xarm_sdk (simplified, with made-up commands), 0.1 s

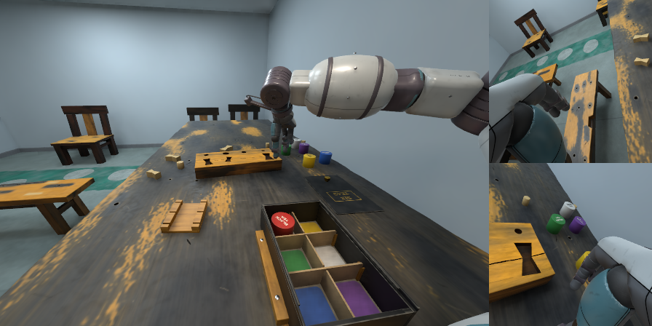R 659 -506 1111, 0 0 -100, 32 -95 0, 37, tips 21 19 153, 21 98 155, 9 54 93. L 648 252 1287, 0 0 -100, -100 0 0, 119, tips 21 14 152, 30 -130 154, 6 -130 154. Base. Head -34 24. Camera 238 -50 1325, 76 -51 -40, -56 -83 0
right.set_servo_cartesian([659.5, -506.4, 1110.6, -179.9, -0.2, 18.4])
right.set_gripper_position(262)
right.move_thumb(21.3, 18.6, 153.3)
right.move_index(21.3, 97.6, 155.1)
right.move_middle(8.9, 53.9, 92.8)
left.set_servo_cartesian([648.2, 252.0, 1286.6, -179.9, -0.1, -90.0])
left.set_gripper_position(850)
left.move_thumb(21.5, 13.6, 151.9)
left.move_index(29.9, -129.6, 153.6)
left.move_middle(5.8, -130.2, 154.5)
base.move(0.0, 0.0, 0.0)
head.move(-33.9, 23.9)

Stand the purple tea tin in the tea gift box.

right.set_servo_cartesian([676.0, -542.7, 1107.6, -179.8, -0.2, 18.4])
right.set_gripper_position(324)
right.move_thumb(21.4, 12.7, 153.3)
right.move_index(21.3, 103.2, 155.1)
right.move_middle(8.9, 53.9, 92.9)
left.set_servo_cartesian([649.4, 250.5, 1286.0, -180.0, 0.0, -90.0])
base.move(0.3, -0.1, 0.0)
